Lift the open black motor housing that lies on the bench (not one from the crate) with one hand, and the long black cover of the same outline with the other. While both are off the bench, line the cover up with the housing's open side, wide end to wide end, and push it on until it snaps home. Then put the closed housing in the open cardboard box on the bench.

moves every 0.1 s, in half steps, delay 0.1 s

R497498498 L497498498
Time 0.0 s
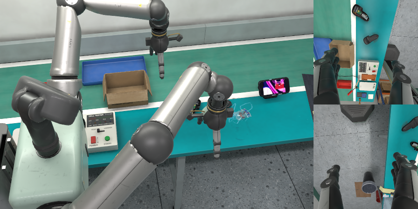C547 R548736425501600501487499599126t500425645i523574647m500574647r477574647e497665365 L503740524499600501514501401126t500576645i523426647m500426647r477426647e431653502

R497502498 L497502498
R498512496e501516506 L498510496e507514501
R498524496e499530504 L498524496e506528499
R498536496e499542504 L500536497e506540499
R497546498e503546502 L498544499e506544502
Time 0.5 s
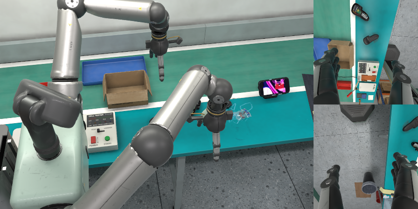C547 R548740425500600501487499599126t500425645i523574647m500574647r477574647e497668365 L503744524499600500514501401126t500576645i523426647m500426647r477426647e431656502

R495550496e506548502 L497548498e505546504
R497544498e502546504 L497542498e505544504
R498538496e501544506 L497536498e504542501
R498538496e501544506 L497536498e506542499
R497536498e498544506 L500536497e507540498
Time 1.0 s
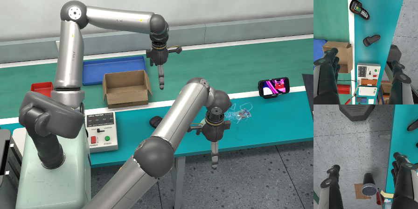C547 R548754425500600501487499599126t500425645i523574647m500574647r477574647e498681365 L503757524499600500514500401126t500576645i523426647m500426647r477426647e431670503

R497538498e498544506 L500538497e506540499
R498540496e499544504 L498538499e504542501
R498540496e499544504 L497538498e504542501
R497538498e498544506 L498536496e506542499
R497536498e498544506 L498536496e506540499
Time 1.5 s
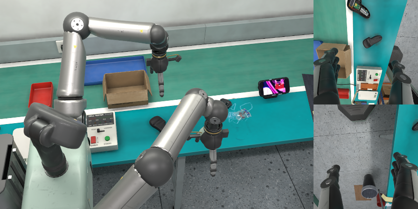C547 R548765425500600501487499599126t500425645i523574647m500574647r477574647e498692365 L503768524499600500514501401126t500576645i523426647m500426647r477426647e431681503

R497538498e501544506 L498538499e506542499
R497540498e501544506 L498538499e504542501
R498538496e498544506 L498536499e506540499
R498526496e493540509 L497526498e504536495
R497514498e493528509 L498512496e504524495
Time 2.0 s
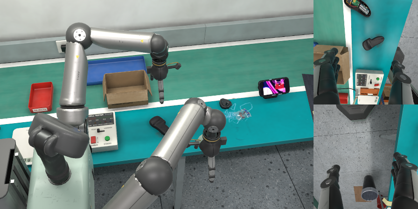C547 R548775425500600501487499599126t500425645i523574647m500574647r477574647e498703365 L503779524499600500514501401126t500576645i523426647m500426647r477426647e431691502

L498502496
hold
hold
hold
hold
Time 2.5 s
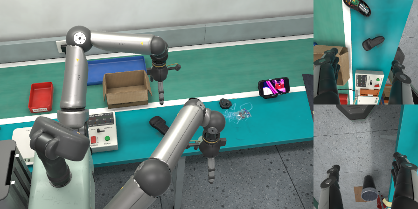C547 R547775425500600501487500599126t500425645i523574647m500574647r477574647e497704365 L503779524499600500514501401126t500576645i523426647m500426647r477426647e431692502

R494506495512502504500t500503500i500497500m500497500r500497500 L507502501500496500500t500497500i500503500m500503500r500503500
R489516494523506510500t500506500i500494500m500494500r500494500e546504422 L516504502500492500500t500493500i500507500m500507500r500507500
R489524491535510517500t500509500i500491500m500491500r500491500e566520386 L529508502501486498500t500491500i500509500m500509500r500509500
R482530494545512520500t500510500i500490500m500490500r500490500e583552364 L536514503501480498500t500490500i500510500m500510500r500510500
R478534496554514525500t500503501i500499500m500499500r500499500e590592339 L539520505500474497500t500490500i500510500m500510500r500510500
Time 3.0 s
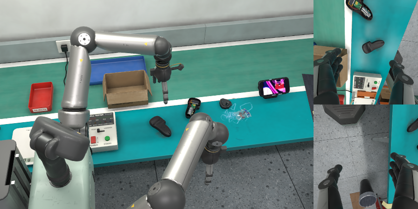C547 R545781425491597524494475597112t500434646i523564647m500564647r477564647e510709342 L509781525499600501524501403113t500566645i523436647m500436647r477436647e437694503

R475538496562516528500t500514503i500494502m500494502r500494502 L542524508500470497500t500492500i500511500m500511500r500511500
R474542495565518530500t500498499i500499499m500499499r500499499 L542526508500470497500t500494500i500504500m500504500r500504500
R474542495564518529500t500500498i500497499m500497499r500497499 L539528508501470498500t500494500i500504500m500504500r500504500
R471544495566518529500t500499498 L538528507500468497500t500498500i500500499m500500499r500500499
R470544497566518529500t500512501i500495501m500495501r500495501 L538530507500466497500t500495501i500506500m500506500r500506500
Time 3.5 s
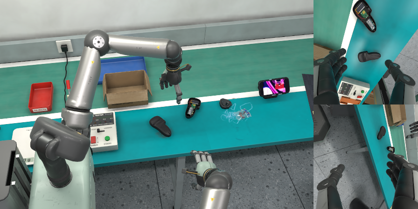C547 R538791426478563575520428566106t500437645i523560647m500560647r477560647e522747301 L521789527501600500550500414094t500557646i523445647m500445647r477445647e448700505

R472546496565516530500t500500499i500499500m500499500r500499500e466660413 L538530507500466497500t500502499i500501500m500501500r500501500
R471546498567516532500t500499499i500501500m500501500r500501500e453654433 L537532508500468497500t500499499i500502500m500502500r500502500
R471548498568518530500 L537534508501468498500t500498499i500502500m500502500r500502500
R472546501566518529500 L535534507501468498500t500483500i500509500m500509500r500509500
R470548499566516529500 L535534504498468499500t500499500i500499500m500499500r500499500
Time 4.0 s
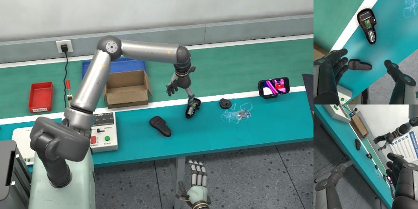C547 R531803426483503598549414512104t500439645i523560647m500560647r477560647e509788285 L531798530502600501575499433085t500553645i523450647m500450647r477450647e458707506

R470548502566516529500 L534534506498468499500t500501500i500498500m500498500r500498500
R470550502565518530500 L532536507500470500500i500496500m500496500r500496500
R469550504564518529500 L532536507500470500500
R472544504559516525500e408620583 L529536505498474499500
R474538505553514523500e411598588 L525532504500478497500
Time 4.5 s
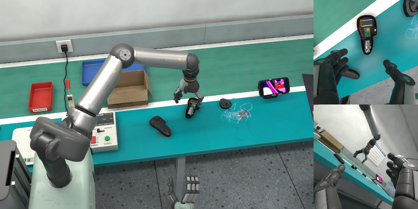C547 R525814426503447585567438459104t500438645i523560647m500560647r477560647e487823298 L541809532502600500590499457087t500553645i523449647m500449647r477449647e469716505

R476530504544512519500 L518526503501482498500
R482524504533510513500 L513520503500488500500
R488516503523506510500 L508514499500492500500
R492510501515504507500 L505508496501494498500
L501502498
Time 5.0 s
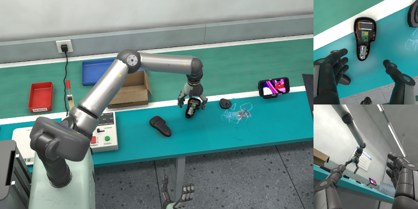C547 R522820427516428568569459440104t500438645i523560647m500560647r477560647e472836312 L544814533502600500594498467087t500553645i523449647m500449647r477449647e473720504

hold
R498498499502500501500
hold
hold
hold
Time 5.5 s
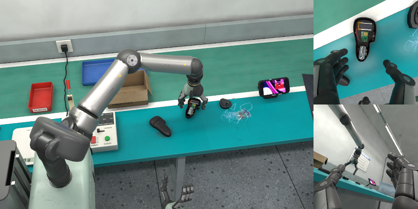C547 R521820427517427566569461439104t500438645i523560647m500560647r477560647e470837315 L545815533502600501595498468087t500553645i523449647m500449647r477449647e473721505

R497498498 L498496496
L496494495
R497498498
hold
hold
R500498497 L492514504t500498500i500501500m500501500r500501500
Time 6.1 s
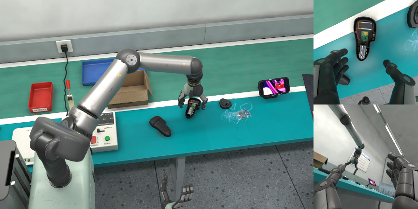C547 R521820427517427566569461439104t500438645i523560647m500560647r477560647e470837314 L544814533502600501595498468087t500553645i523449647m500449647r477449647e473720505

L488528509500498500500t500494500i500505500m500505500r500505500
L488542509t500491500i500508500m500508500r500508500
L492544507t500489500i500510500m500510500r500510500
L495542504i500511500m500511500r500511500
L497534500t500494500i500512500m500512500r500512500
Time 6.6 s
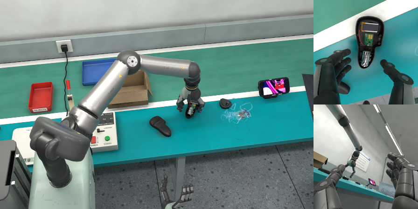C547 R521820427517427566569461439104t500438645i523560647m500560647r477560647e470837314 L542825535502600500595498468067t500543645i523459647m500459647r477459647e473725507

L497524498t500495500i500512500m500512500r500512500
L497514498t500494500i500512500m500512500r500512500
Lt500491500i500512500m500512500r500512500
Lt500489500i500512500m500512500r500512500
L500498497t500488500i500499500m500512500r500512500
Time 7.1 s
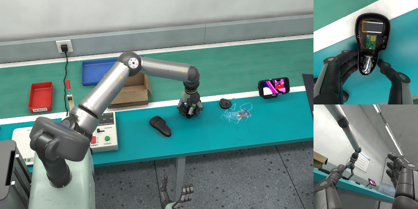C547 R521820427517427566569461439104t500438645i523560647m500560647r477560647e470837314 L542829535502600500595498468042t500535646i523475647m500475647r477476647e473727508

Lt500493498i500503499m500503499r500502499
Lt500480494i500511496m500510496r500506497
Lt500468487i500519494m500517493r500513494
Lt500465486i500520494m500519493r500516494
Lt500465486i500522493m500521493r500517494
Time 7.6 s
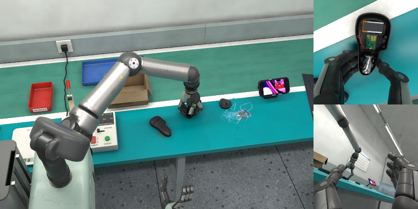C547 R521820427517427566569461439104t500438645i523560647m500560647r477560647e470837314 L542829535502600501595498468039t500532645i523475647m500475647r477478646e473727508

hold
hold
L498480499e503502500
L498460496
L494440488494504498500
L490432474490508497500
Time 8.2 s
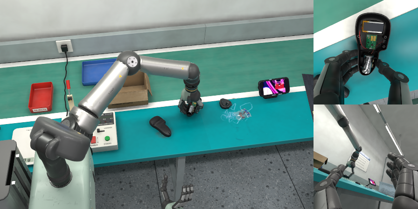C547 R521820427517427566569461439104t500438645i523560647m500560647r477560647e470837314 L542822534503600499595497467039t500532645i523475647m500475647r477479646e471724508

L481434450486512495500
L472442425483514492500
L466452413481516492500
L467460409481516492500
L468464404481514492500e448502525
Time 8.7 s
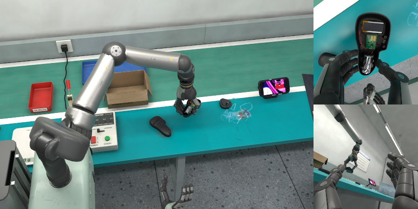C547 R521820427517427566569461439104t500438645i523560647m500560647r477560647e470837314 L535808515508598483589485457039t500532645i523475647m500475647r477479646e456717513

L468468401482514494500
L468472401482514497500
L469474403481514498500
L470476401481514498500
L472480400482514501500
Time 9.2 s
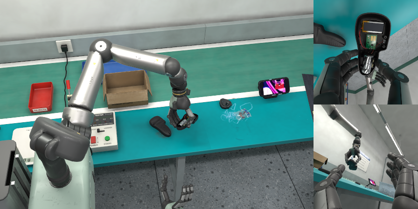C547 R521820427517427566569461439104t500438645i523560647m500560647r477560647e470837314 L528802491509594468583475450039t500532645i523475647m500475647r477479646e446718518

L473482398480514502500e501512506
L475484399480514502500e506514505
L475486399479516504500e510512503
L475490399479516507500e518510499
L476494400479516507500
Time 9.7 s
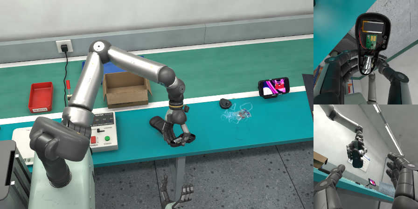C547 R521820427517427566569461439104t500438645i523560647m500560647r477560647e470837314 L520798461499586449576467443039t500532645i523475647m500475647r477479646e446721519

L478498402477516507500
L480504408477514507500
L484510419479512507500
L486514436484510505500
L488514453488508503500
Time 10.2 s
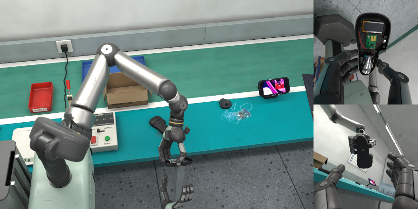C547 R521820427517427566569461439104t500438645i523560647m500560647r477560647e470837314 L515799439488576437571462441039t500532645i523475647m500475647r477479646e452723518

L493514469490504500500
L496512479493502499500
hold
L498500496
Lm500522492
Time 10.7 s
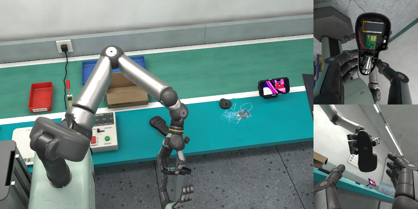C547 R521820427517427566569461439104t500438645i523560647m500560647r477560647e470837314 L514802433485572432569459441039t500532645i523475647m500475647r477479646e456726518

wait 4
L500500497
hold
hold
L498498499
hold
Rt500504500i500497500m500497500r500497500 L496502495
Rt500507500i500494500m500494500r500494500 L493512487
Rt500510500i500491500m500491500r500491500 L489522479502500501500
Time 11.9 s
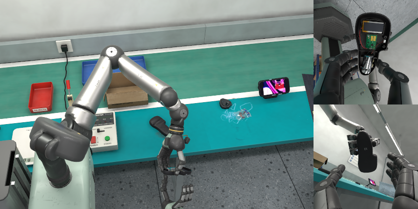C547 R521820427517427566569461439101t500440645i523559647m500559647r477559647e470837314 L514803433485572432569459441039t500532645i523475647m500476647r477479646e457727518

Rt500510500i500489500m500489500r500489500 L488526473
Ri500489500m500489500r500489500 L490526474e519496489
Rt500506500i500489500m500489500r500489500 L492522478
Rt500505500i500489500m500489500r500489500 L495516484
Rt500507500i500488500m500488500r500488500 L496510489
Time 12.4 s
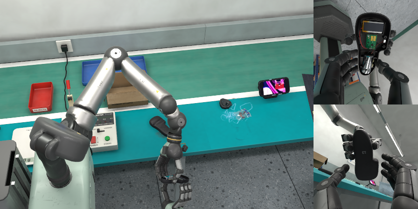C547 R521820427517427566569461439077t500450645i523545647m500545647r477545647e470837314 L511810427484572433570460441039t500532645i523475647m500476647r477479646e460727516

Rt500508500i500488500m500501500r500493500 L496504492
Rt500509500i500488500m500502500r500502500
Rt500509500i500488500
Rt500510500i500488500 L500498497
Rt500511500i500498500
